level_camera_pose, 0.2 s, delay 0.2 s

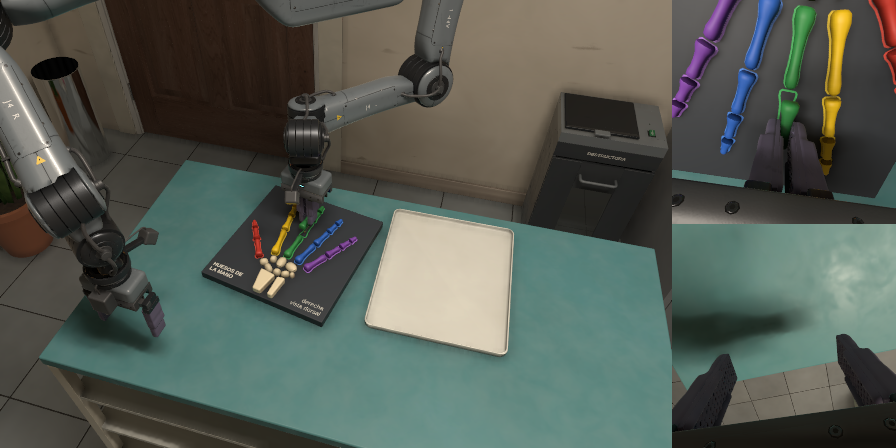R -355 799 547, 0 100 0, 95 0 -32, 94. L -58 837 843, 0 100 1, -90 0 44, 10. Base. Camera 892, 0 72 70, 100 0 0
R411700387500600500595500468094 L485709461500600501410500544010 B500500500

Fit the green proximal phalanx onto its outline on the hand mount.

L486710460500600500410500544000
